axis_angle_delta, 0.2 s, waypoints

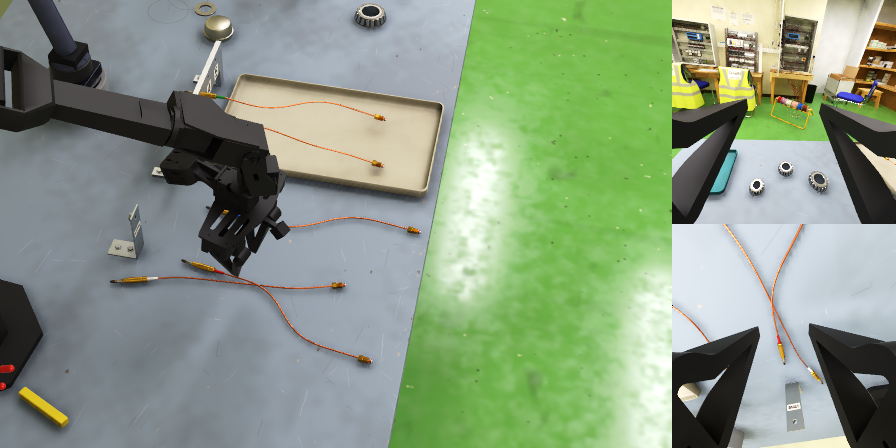R 380 -275 69, -9 -1 -100, -16 -99 2, 45. L 264 476 270, 100 2 0, 2 -100 4, 66. Camera 757 -1155 1169, -19 65 -74, 95 30 2

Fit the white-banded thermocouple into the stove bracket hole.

right position: -3.0 0.7 -0.5; rotation: 0.17 0.72 0.67 7.7
left position: 0.0 0.0 0.0; rotation: -0.61 -0.35 -0.71 0.1
